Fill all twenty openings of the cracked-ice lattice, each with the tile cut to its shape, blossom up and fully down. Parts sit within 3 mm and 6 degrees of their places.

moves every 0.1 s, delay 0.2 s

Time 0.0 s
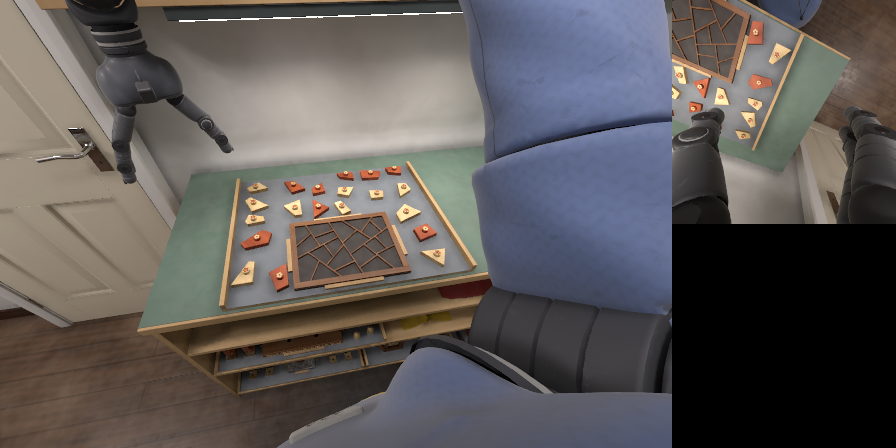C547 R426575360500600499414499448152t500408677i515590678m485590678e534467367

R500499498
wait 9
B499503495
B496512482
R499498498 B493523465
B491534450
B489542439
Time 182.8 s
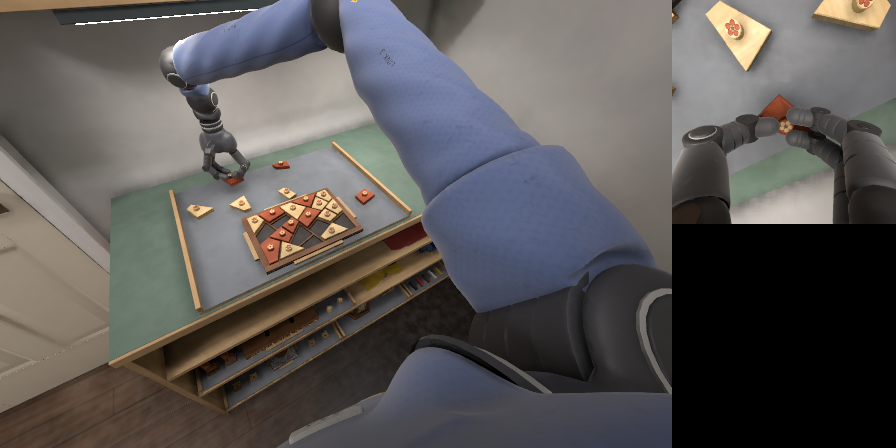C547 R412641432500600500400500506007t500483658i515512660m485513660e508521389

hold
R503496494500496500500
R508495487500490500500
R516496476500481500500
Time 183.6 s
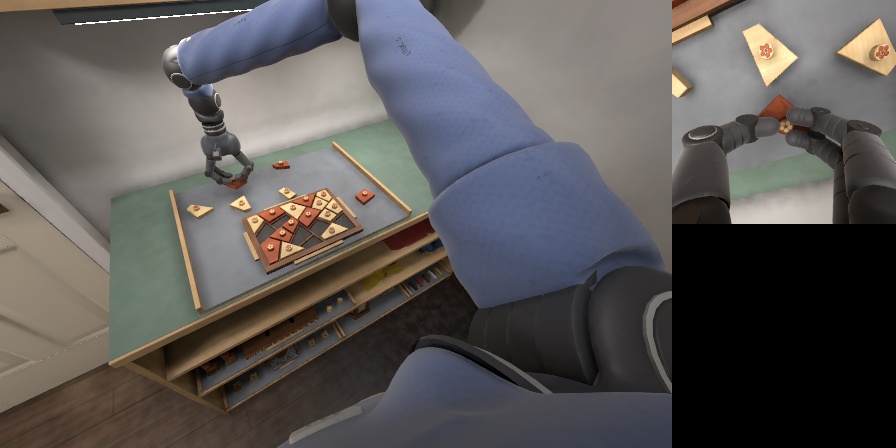C547 R419640422500600501403500475007t500483658i515512660m485513660e520514390

R532496449499459499500e530480498
R533497449499458499500e528481497
R533498449499458499500e525483496
R532499450499459499500e527494500
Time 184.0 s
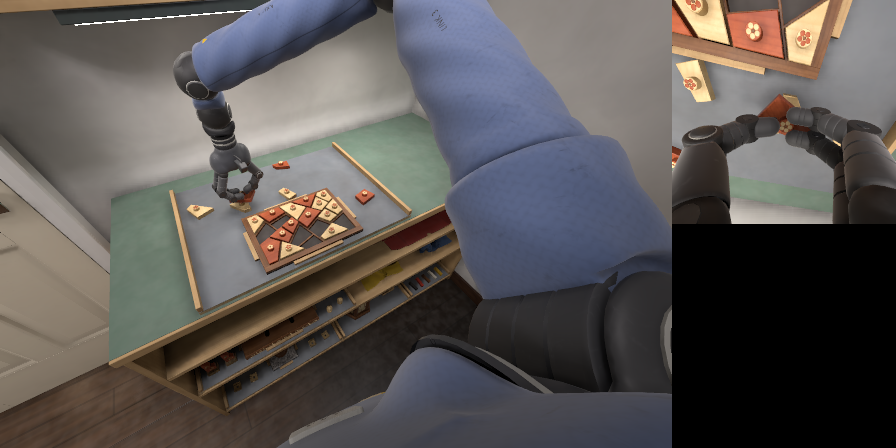C547 R433639402499600502434501425007t500483658i515512660m485513660e534504389

R530500452499462499500e527505504
R525503462499469499500e520507504
R518505472499477499500
R510507482499486499500
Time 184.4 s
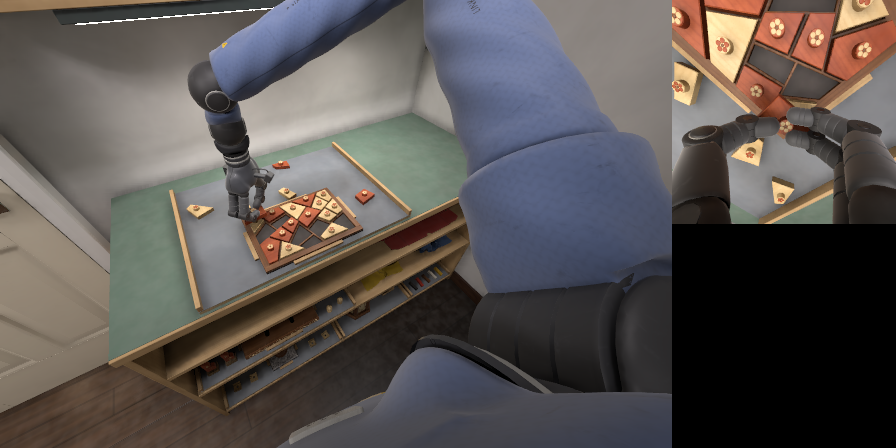C547 R446638382498600502485502401007t500483658i515512660m485513660e544502390

R504506490500493499500
R501504495
hold
R500499499
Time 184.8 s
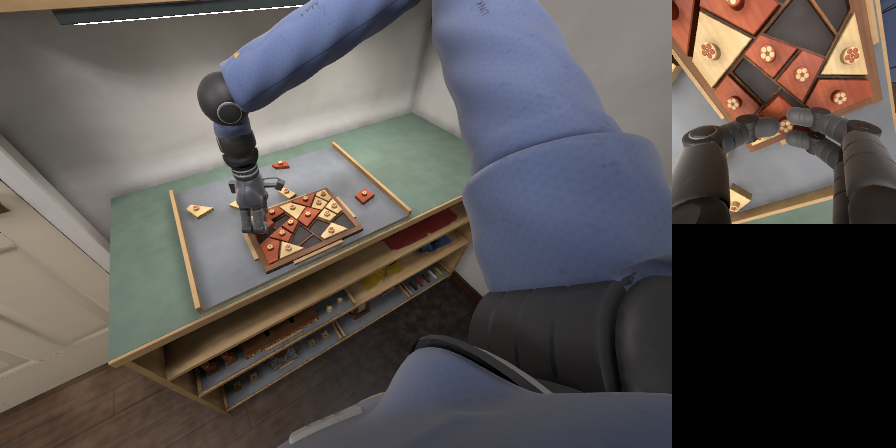C547 R450641376499600502503502400007t500483658i515512660m485513660e545502390

hold
hold
hold
hold
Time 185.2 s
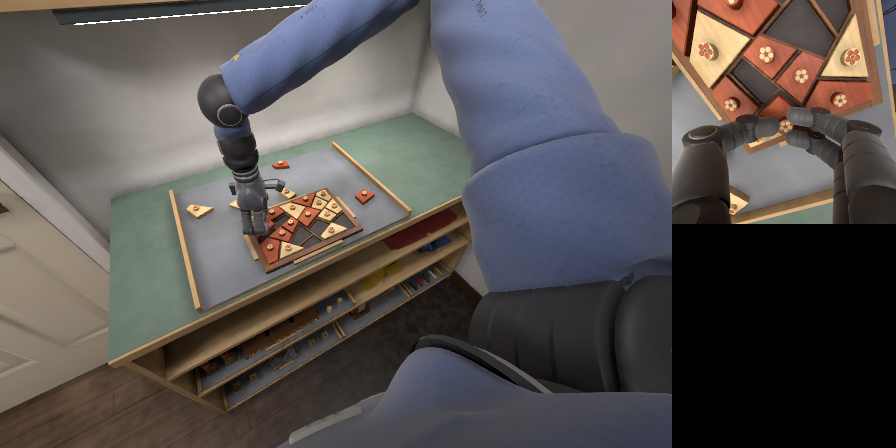C547 R450642376499600501503501400007t500483658i515512660m485513660e545503390

R500503498500499500500
R501508498
R501510498499499501500
R500508498
R500506499
R500504499501500500500
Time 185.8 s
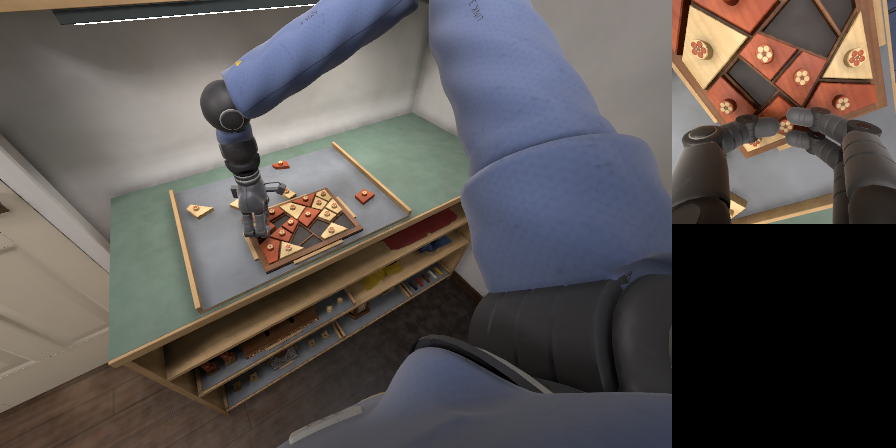C547 R450645376499600500504500400007t500483658i515512660m485513660e545506391

hold
hold
hold
Rt500501500i500499500m500499500
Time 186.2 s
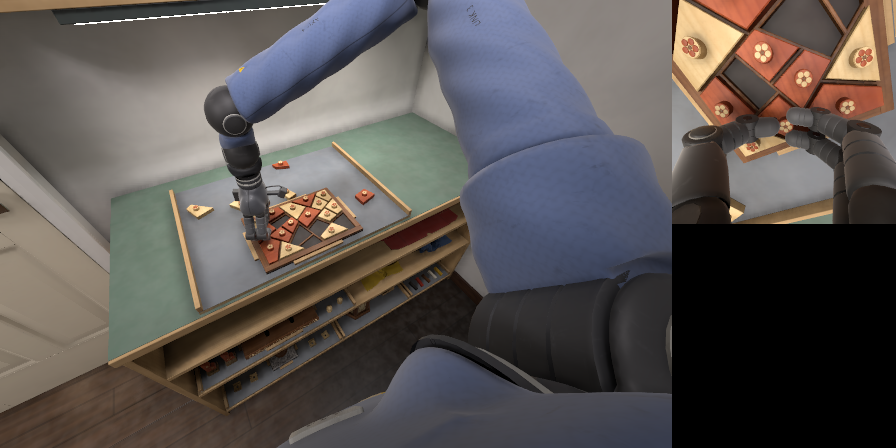C547 R450647376498600501504501400007t500483658i515512660m485513660e545506392

Rt500500501i500500501m500499500
Rt500498500i500502500m500502500
R500499498t500497500i500503500m500503500
Rt500496500i500505500m500505500
R499497499t500492500i500511500m500510500
R499492499t500489500i500513500m500512500
R498486499t500494500i500510500m500509500
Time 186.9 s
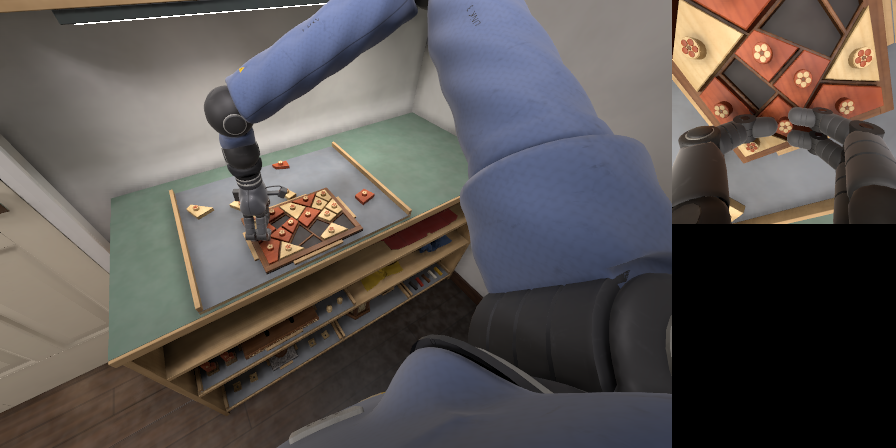C547 R450647376498600501504501400016t500479659i515517659m485517660e545506392

R493485501500499500500t500498500i500504501m500504500
R485487505500497500500e489493497
R471492511500494499500t500501500m500499500e474494496
R457494517500492499500t500501500i500499500
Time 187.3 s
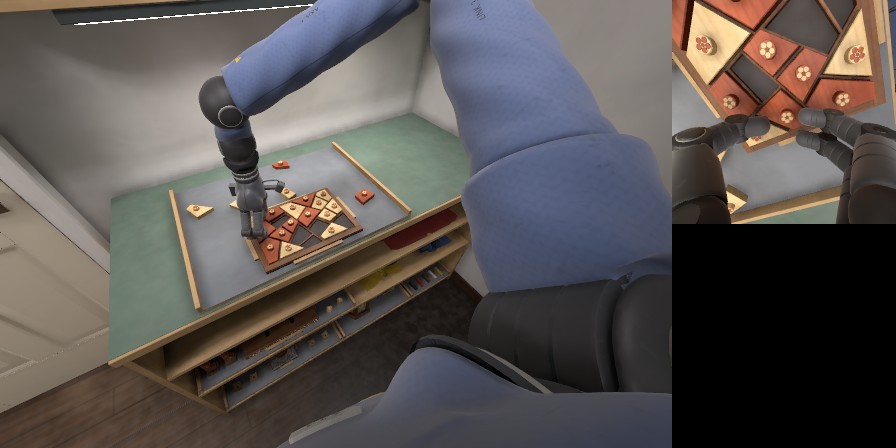C547 R447642377498600501506501400031t500473658i515526660m485526660e543503390

R444497521500489499500
R438497524501488500500e445506493
R436498525501487500500e442505489
R436497525501487500500e441507487
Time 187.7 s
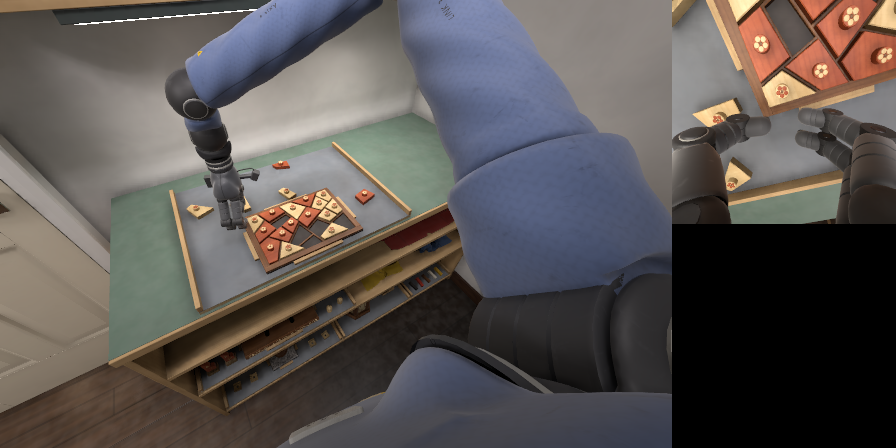C547 R426641385500600500521500402029t500473658i515525660m485525660e524503388

R437498525501488500500e441510485
R439499524501489501500e443512483
R451503519501490501500
R464506513501493501500
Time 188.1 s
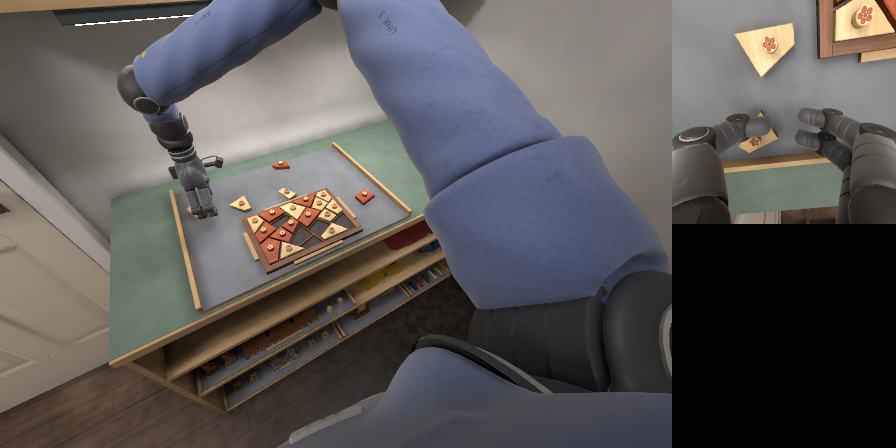C547 R400641396501600499537499407029t500473658i515525660m485525660e499506381

R479504508502496501500
R490502504502498501500
R497500501
hold
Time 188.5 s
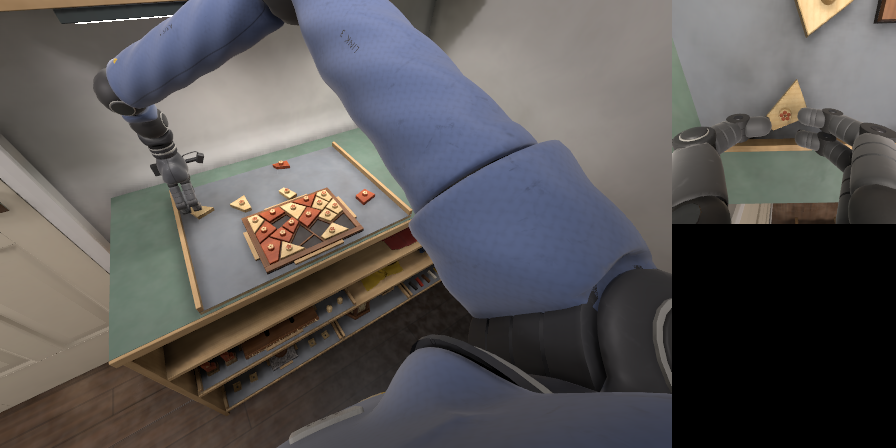C547 R390643400500600500544500410029t500473658i515525660m485525660e489510377

hold
R499499499500500500500
hold
hold
hold
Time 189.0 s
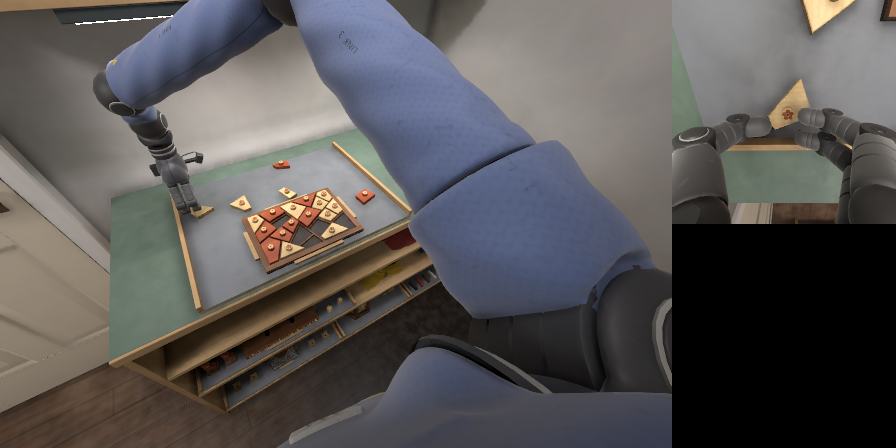C547 R389643400500600500544500410029t500473658i515525660m485525660e489510377

hold
R503501499t500504500i500496500m500496500
R505504498i500495500
R505508498t500504500i500495500m500496500
R503509499t500503500i500495500m500496500e500515506
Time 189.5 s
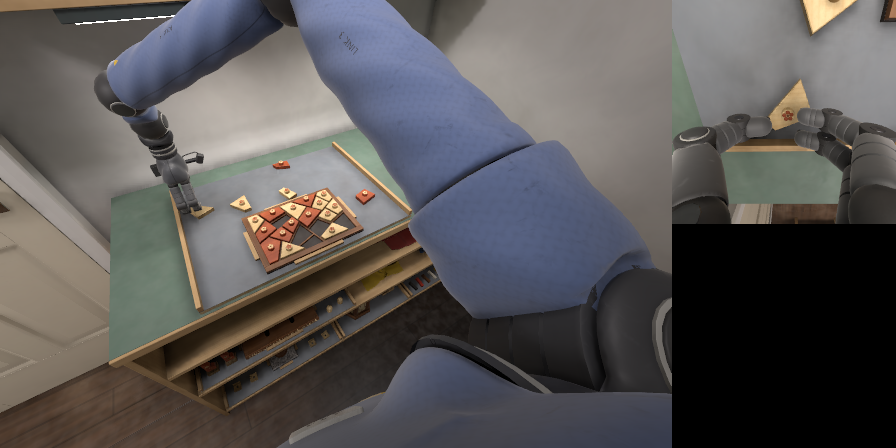C547 R391644400500600500544500410024t500476658i515523660m485523660e490510378

R501509499t500503500i500495500m500496500e501520508
R500507499t500503500i500495500m500496500e500519507
R500504498t500503500i500495500m500496500
Rt500504500i500495500m500496500
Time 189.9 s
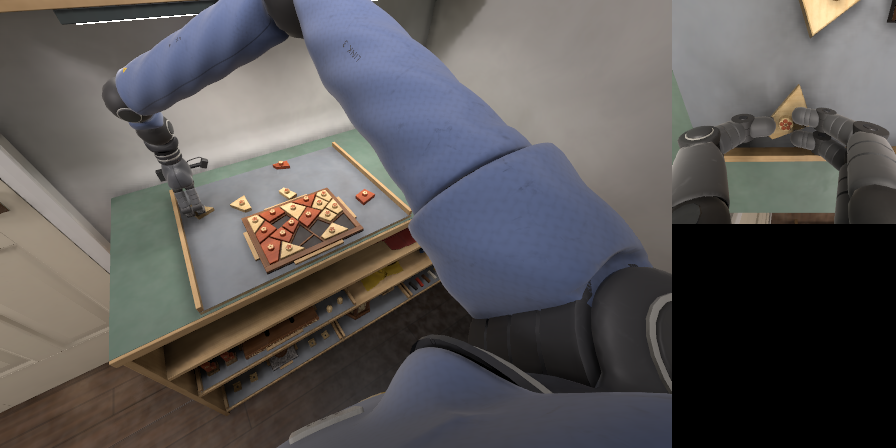C547 R391648400500600500544500410016t500480659i515517660m485518660e491516380

Rt500504500i500495500m500496500
R499499499t500504500i500495500m500496500
Rt500499500i500495500m500500501
Rt500500499i500498500
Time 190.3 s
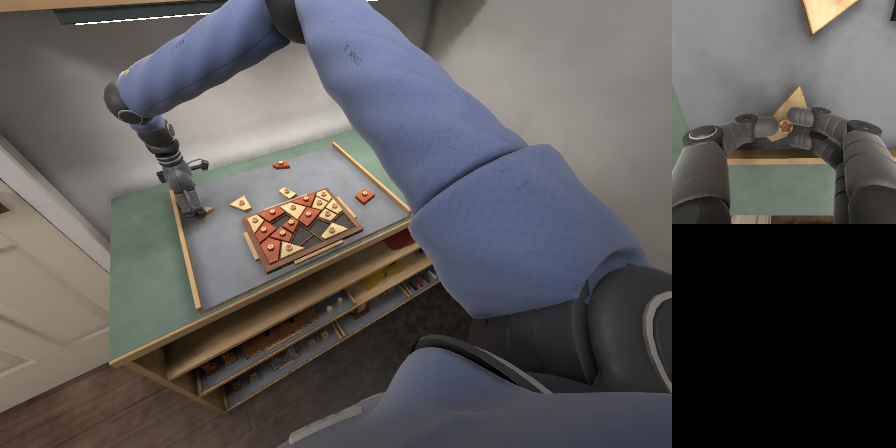C547 R391649400500600500544500410008t500483659i515512660m485515660e491516381

R500499499t500502498i500499499m500498499
hold
R500498499t500503499
hold
R500496498
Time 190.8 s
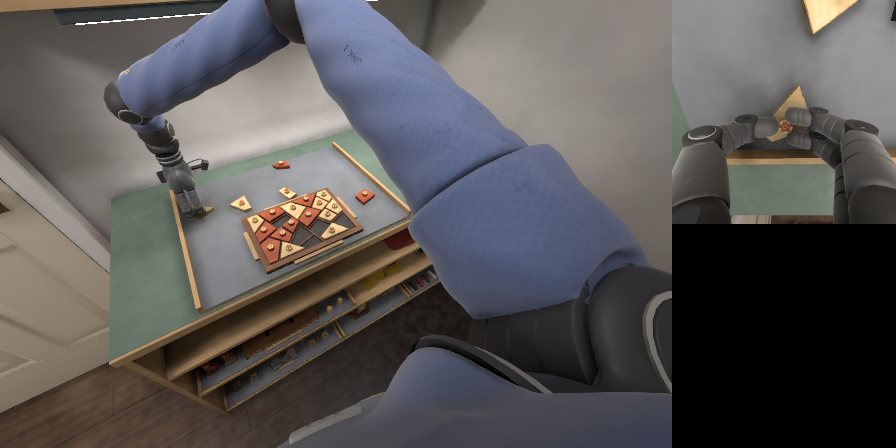C547 R391649400500600500544500410007t500483658i515510660m485515660e491516381

R500494498
R499490499
R499487499
R499485498
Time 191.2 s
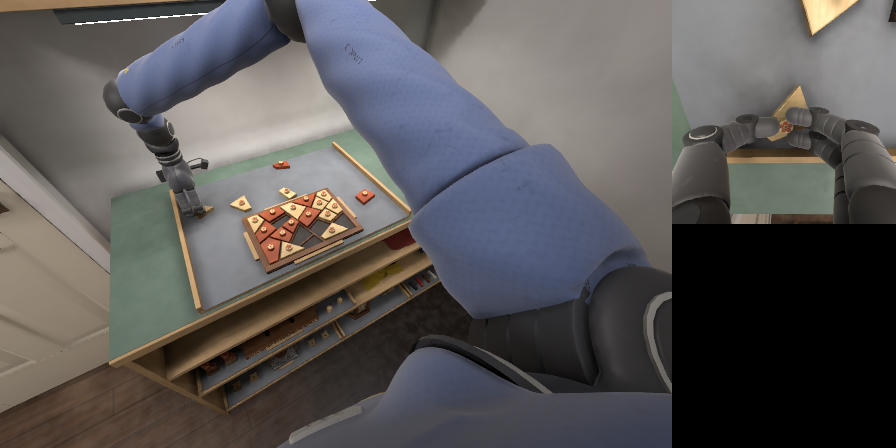C547 R392647400500600500544500410007t500484658i515511660m485515660e492515381

R500485498
R500488498m500497499
R500491499i500498499
hold
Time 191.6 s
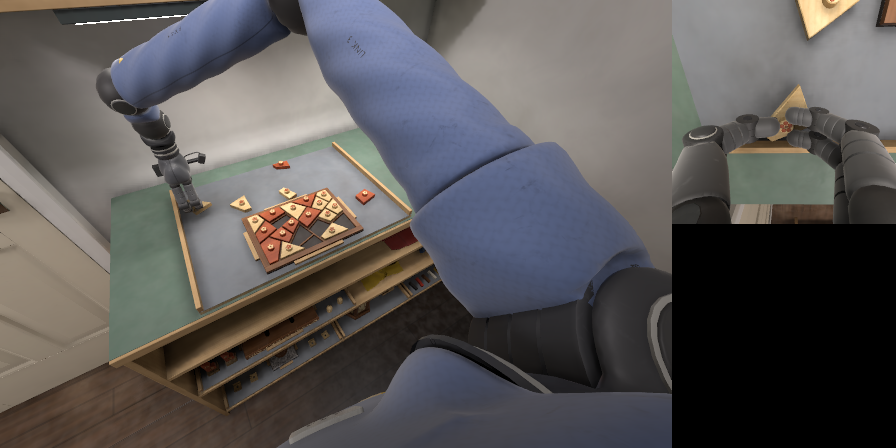C547 R391642400500600500544500410007t500484658i515511660m485515660e493512380

Rm500497498
hold
hold
R507497496500497500500
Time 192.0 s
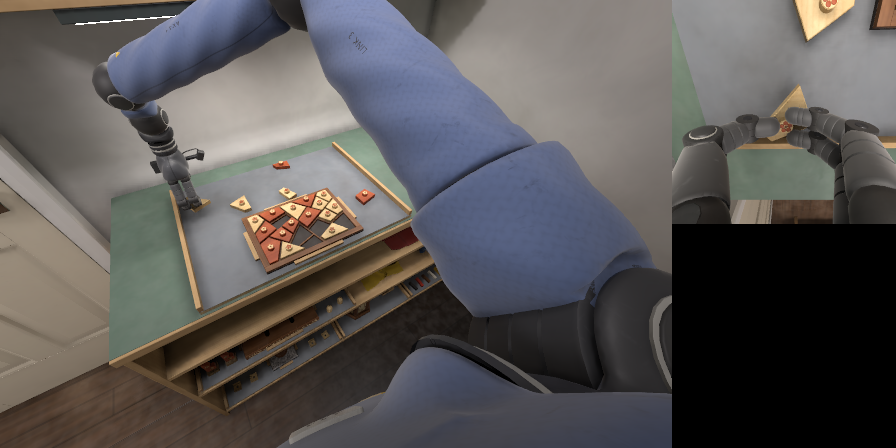C547 R391641400500600500544500410006t500483658i515510660m485514660e492512380

R515496494500492500500
R529497489500485500500
R542498485500479499500e531484507
R553496481500474499500e540477506
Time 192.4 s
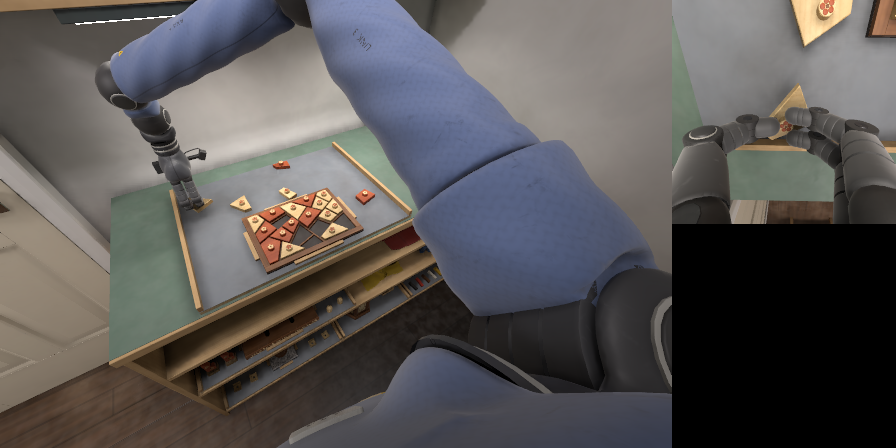C547 R396640399500600500551500414006t500484658i515510660m485514660e499509381

R559493479499470499500
R562494477499468499500
R562497477499468499500
R563499477499468499500e547482501
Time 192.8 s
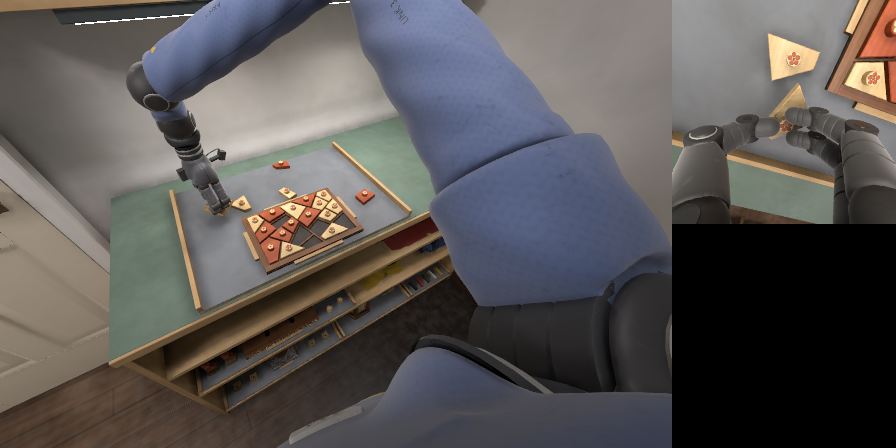C547 R418639391500600500580500440006t500484658i515510660m485514660e518498384

R562499478499469498500e546482499
R562498478499469498500e546484498
R562499477499468498500e547487498
R561499478499469499500e547489497
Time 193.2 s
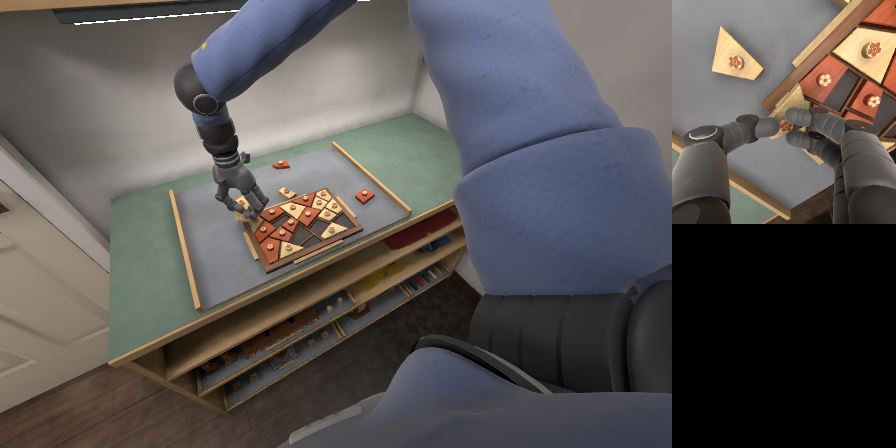C547 R444638383500600501598500482006t500484658i515510660m485514660e538490383

R557499479499471499500e546494498
R546501483499476499500e544510505
R534505487499482498500e540526512
R520508492499490498500e526529513
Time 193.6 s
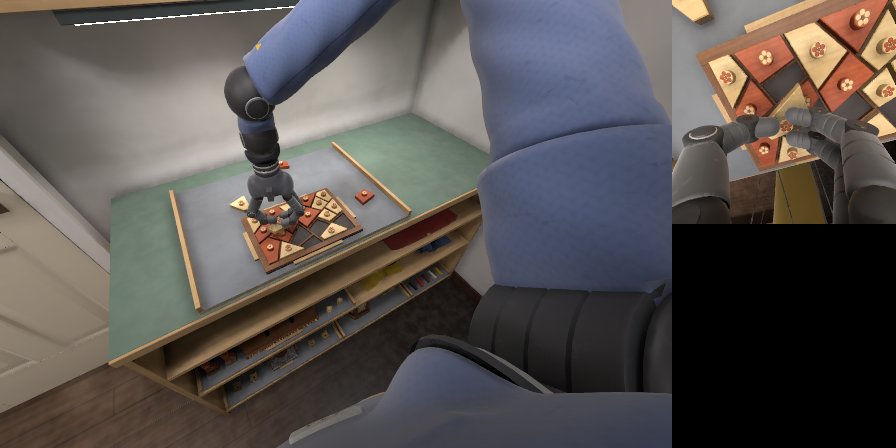C547 R468639374500600500597500525006t500484658i515510660m485514660e558488383

R509508496499495499500e514523510
R503504497e508518508
Re507515506
R500499498e506515506
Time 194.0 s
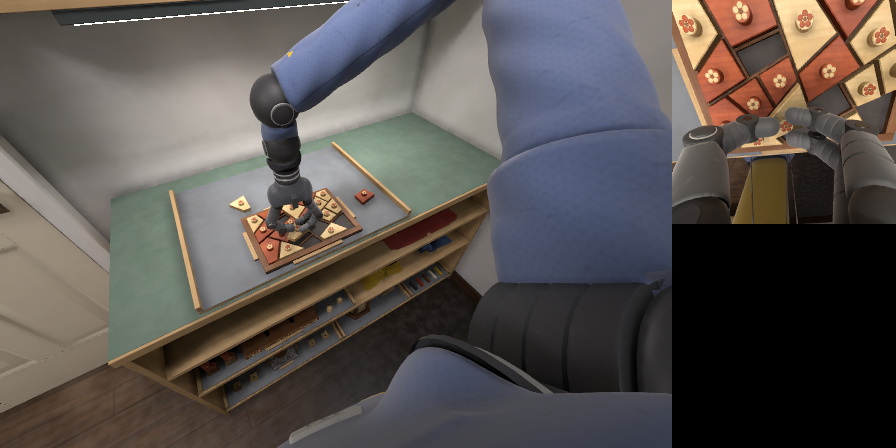C547 R476642372501600499592500539006t500484658i515510660m485514660e566497387

Re506514505
hold
hold
hold
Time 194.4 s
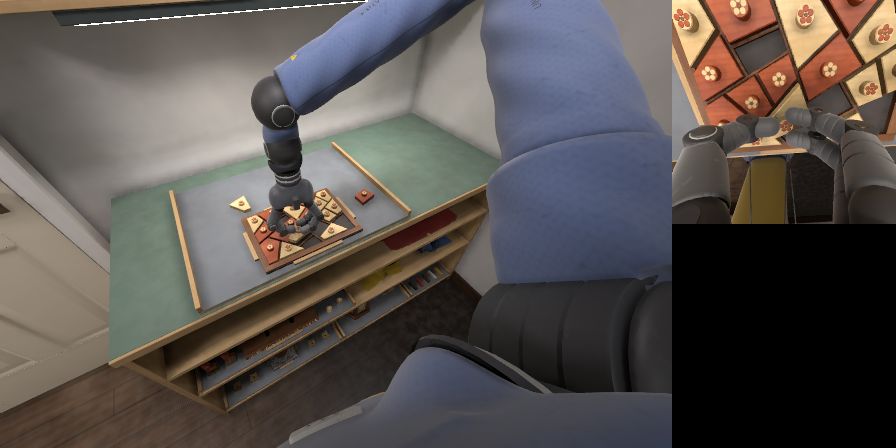C547 R476642372501600499592499538006t500484658i515510660m485514660e568501389

hold
R500502499499499496500e494508505
R500504500498499494500e487513507
R499506500498500495500e489515507
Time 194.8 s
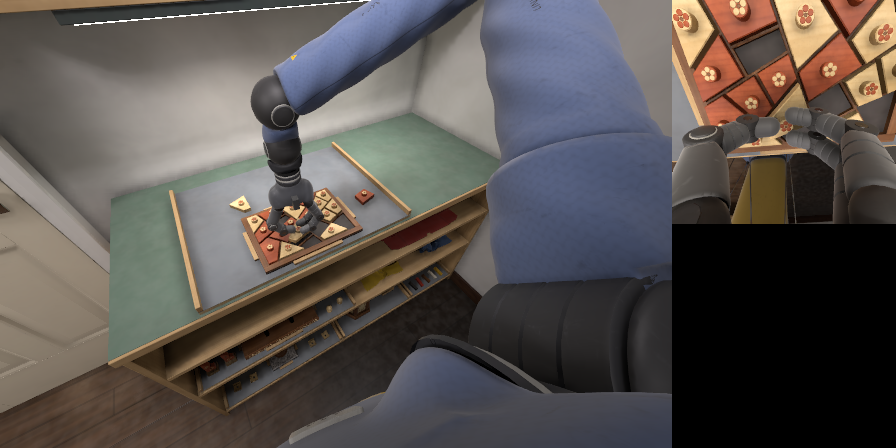C547 R476642372502600499592499538006t500484658i515510660m485514660e566502389

R500505499499500497500e496514506
R501505498e500512505
R500505498
R500504499
